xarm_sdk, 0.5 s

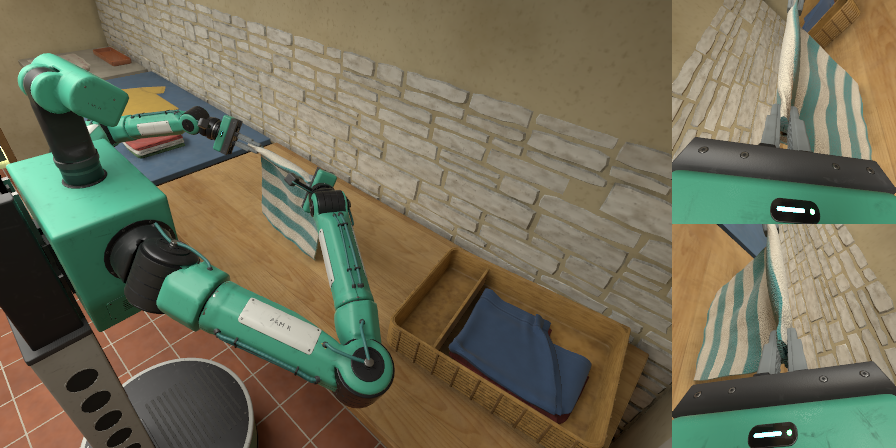R 543 -132 330, 48 83 -28, 50 0 87, 9. L 540 126 331, 47 -84 -28, -50 0 -87, 9. Base. Camera -72 -829 915, 56 55 -62, 72 -70 4
right.set_servo_cartesian([542.9, -132.3, 330.1, 107.7, -24.7, 142.4])
right.set_gripper_position(70)
left.set_servo_cartesian([540.4, 126.0, 330.7, -107.8, -24.7, -142.8])
left.set_gripper_position(69)
base.move(0.0, 0.0, 0.0)

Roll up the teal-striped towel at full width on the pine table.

right.set_servo_cartesian([544.0, -133.7, 330.4, 107.5, -24.4, 142.2])
right.set_gripper_position(41)
left.set_servo_cartesian([541.3, 127.6, 331.7, -107.5, -24.3, -142.7])
left.set_gripper_position(1)
base.move(0.0, -0.2, 0.0)
